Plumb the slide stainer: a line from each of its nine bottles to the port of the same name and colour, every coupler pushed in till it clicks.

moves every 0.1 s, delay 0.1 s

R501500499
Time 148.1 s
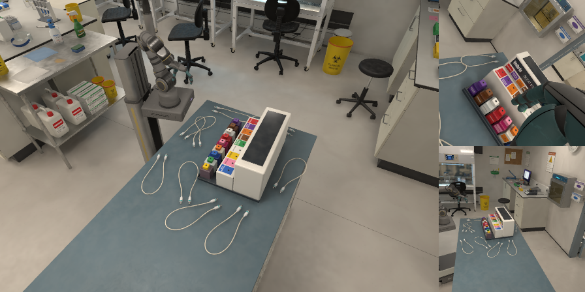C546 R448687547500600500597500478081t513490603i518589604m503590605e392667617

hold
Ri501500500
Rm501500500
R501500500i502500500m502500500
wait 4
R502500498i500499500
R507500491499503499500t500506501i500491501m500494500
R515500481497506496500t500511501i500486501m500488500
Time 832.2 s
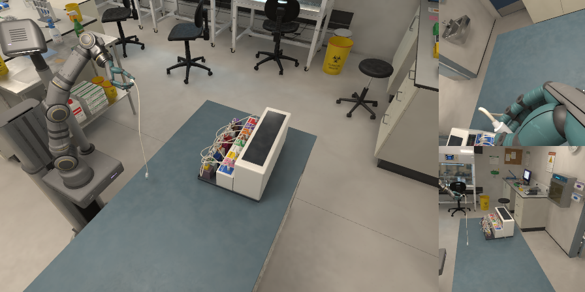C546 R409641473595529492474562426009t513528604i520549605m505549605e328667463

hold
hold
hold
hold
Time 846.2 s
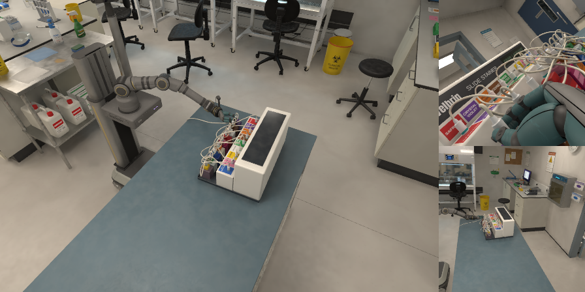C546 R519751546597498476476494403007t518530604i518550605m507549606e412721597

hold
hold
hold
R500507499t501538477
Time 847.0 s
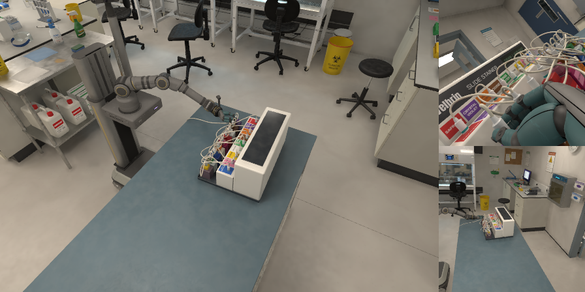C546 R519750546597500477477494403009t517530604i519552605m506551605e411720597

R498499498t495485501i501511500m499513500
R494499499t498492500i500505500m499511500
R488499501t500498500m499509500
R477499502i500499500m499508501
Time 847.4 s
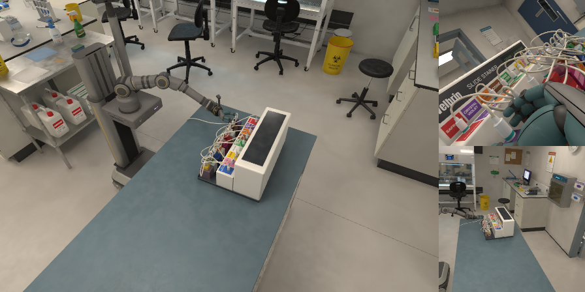C546 R518750547597500477477495403033t512516604i520563605m505560604e411719597

R469499504
R468498505e491470515
R473499506
R482499503m500500501
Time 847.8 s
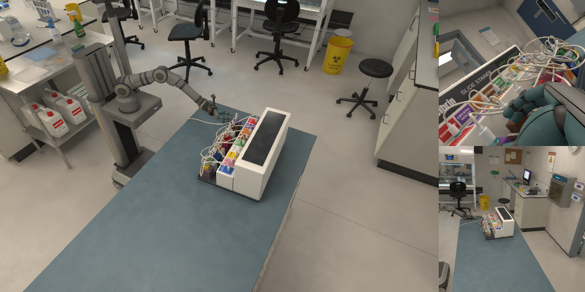C546 R510750548597500477477495403035t513517604i520562605m505567605e409710601

Rm501496500
Rm501495500
hold
Rm500498500
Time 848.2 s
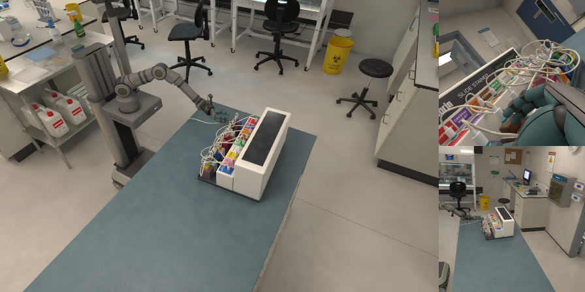C546 R506750549597500477477495403033t513517604i520562605m505563605e408707603

Rm500499500
hold
hold
hold
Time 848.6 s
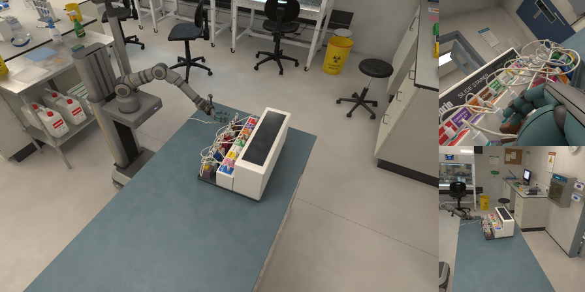C546 R506750549597500477477495403033t513517604i520562605m505562605e408707603

hold
hold
hold
hold
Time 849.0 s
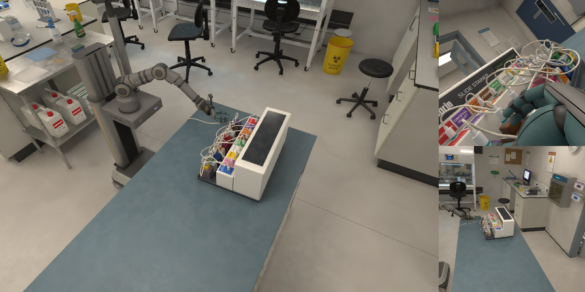C546 R506750549597500477477495403033t513517604i520562605m505562605e408707603

hold
hold
hold
hold
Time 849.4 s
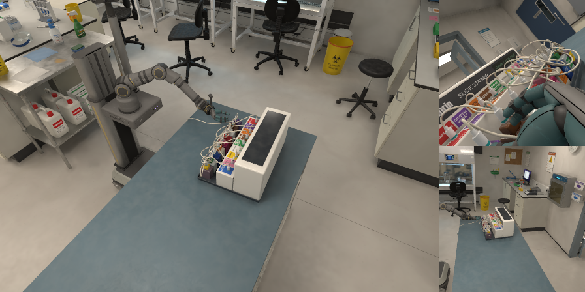C546 R506750549597500477477495403033t513517604i520562605m505562605e408707603

hold
hold
hold
hold
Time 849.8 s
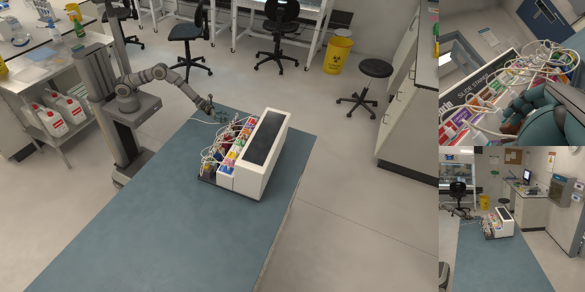C546 R506750549597500477477495403033t513517604i520562605m505562605e408707603

hold
hold
R493499504500501501500t500496500i500504500m500503500
R484499511501502501500t500491500i500509500m500509500
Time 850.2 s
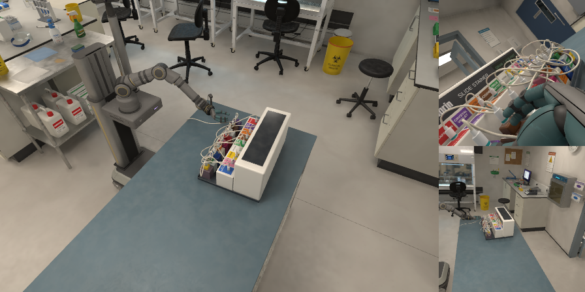C546 R506750549597500477477495403033t513517604i520562605m505562605e408707603

R468498522502504503500m500508500
R453498532503506504500
R440498542504508506500
R431498547504509506500
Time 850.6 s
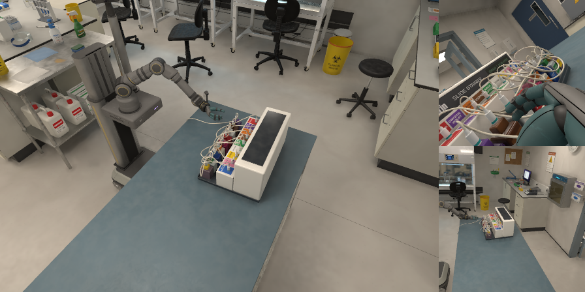C546 R499750554596503473474496404049t513509604i520570605m506570605e404700606

R427498550505509507500
R426499551505509507500
R426498551505510507500
R426499551505510507500
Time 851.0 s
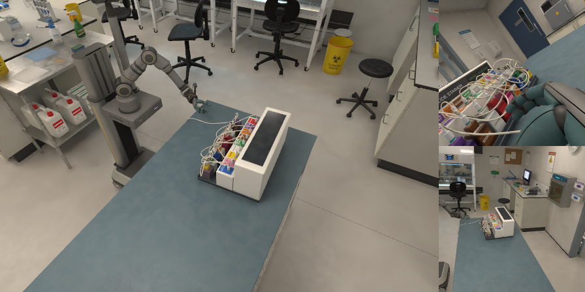C546 R474750572592513464464499407050t513508604i520570605m506570605e393686612

R428501550504510507500e467478515
R432507548504509507500
R443522544504507506500
R455538539504506506500
